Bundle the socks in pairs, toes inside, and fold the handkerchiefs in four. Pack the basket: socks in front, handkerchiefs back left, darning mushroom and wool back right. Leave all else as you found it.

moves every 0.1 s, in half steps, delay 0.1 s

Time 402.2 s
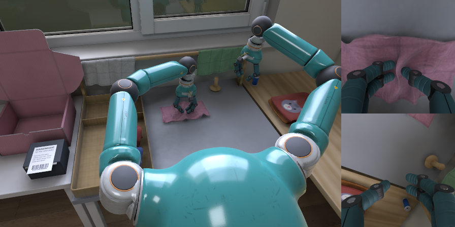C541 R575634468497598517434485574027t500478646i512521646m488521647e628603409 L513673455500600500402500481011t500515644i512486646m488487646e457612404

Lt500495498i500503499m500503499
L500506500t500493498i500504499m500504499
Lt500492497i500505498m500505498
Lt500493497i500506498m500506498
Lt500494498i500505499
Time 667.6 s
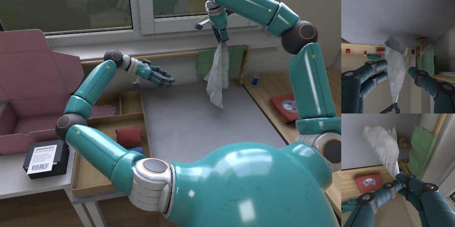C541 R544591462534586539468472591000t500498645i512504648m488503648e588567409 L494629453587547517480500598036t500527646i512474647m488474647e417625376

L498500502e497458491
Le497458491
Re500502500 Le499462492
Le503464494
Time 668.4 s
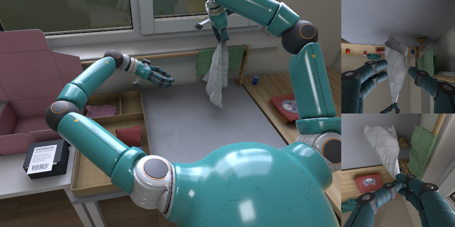C541 R544591461533586539468472590000t500498645i512504648m488504648e588567409 L494628453587547518480500598036t500527646i512474647m488474647e417610373

hold
hold
hold
hold
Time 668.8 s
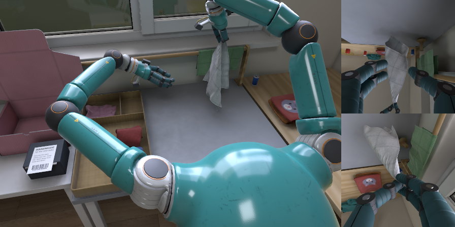C541 R544591462534586539468472591000t500498645i512504648m488504648e588567409 L494629453587547518480500598036t500527646i512474647m488474647e417610373

hold
hold
hold
hold
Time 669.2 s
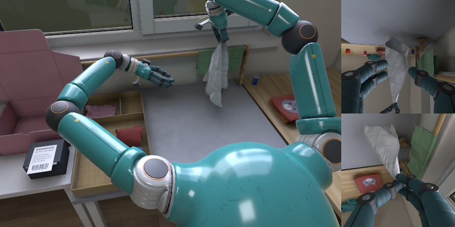C541 R544591462534586539468472591000t500498645i512504648m488504648e588567409 L494629453587547518480500598036t500527646i512474647m488474647e417610373

hold
hold
hold
hold
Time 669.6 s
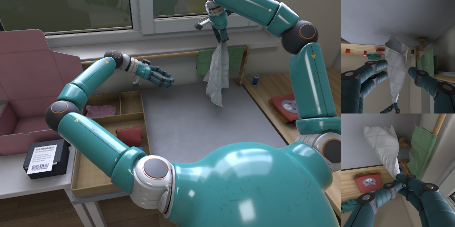C541 R544591462534586539468472591000t500498645i512504648m488504648e588567409 L494629453587547517480500598036t500527646i512474647m488474647e417610373

hold
hold
hold
hold
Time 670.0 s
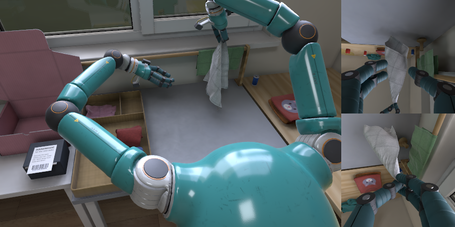C541 R544591462534586539468472591000t500498645i512504648m488504648e588567409 L494629453587547517480500598036t500527646i512474647m488474647e417610373

hold
hold
hold
L509500508t500499500i500501500m500501500
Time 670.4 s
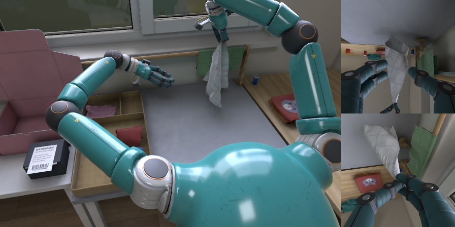C541 R544591462534586539468472591000t500498645i512504648m488504648e588567409 L494629453587547517480500598036t500527646i512474647m488474647e417610373

L518502515i500502500
L525502520
L526502525i500501500
L528504527
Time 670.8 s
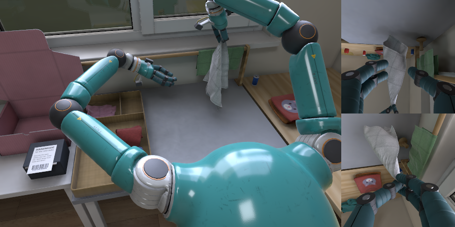C541 R544591462534586539468472591000t500498645i512504648m488504648e588567409 L497629456587547517481500598034t500526646i512475647m488475647e419611376

L530504525
L530502525
L530502525
L530504525
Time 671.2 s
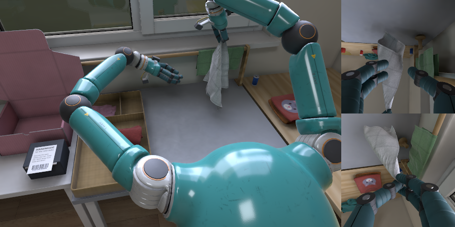C541 R544591462534586539468472591000t500498645i512504648m488504648e588567409 L503629461587547517481500598033t500526646i512476647m488475647e424611383

L528504525
L523502520
L518502515
L509500510
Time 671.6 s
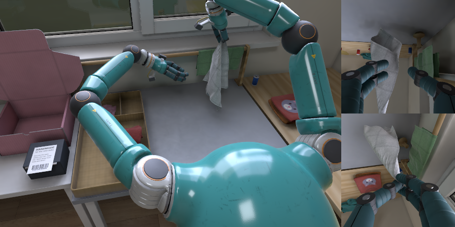C541 R544591462534586539468472591000t500498645i512504648m488504648e588567409 L509630467587547517481500598033t500526646i512476647m488475647e430612388

L504500503
hold
hold
hold
hold
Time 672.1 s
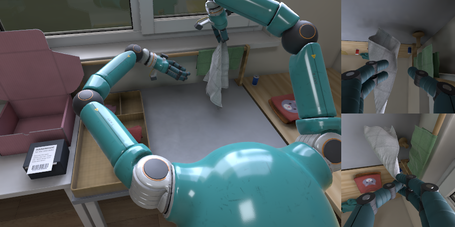C541 R544591462534586539468472591000t500498645i512504648m488504648e588567409 L511630468587547517480500598033t500526646i512476647m488475647e431612389

L506502499t500497500i500503500m500504500
L514504500t500496499i500503499m500504499
L522506502t500497500i500503500m500503500
L526508502t500496499i500503499m500504499
L526508500t500501500i500499500m500501500
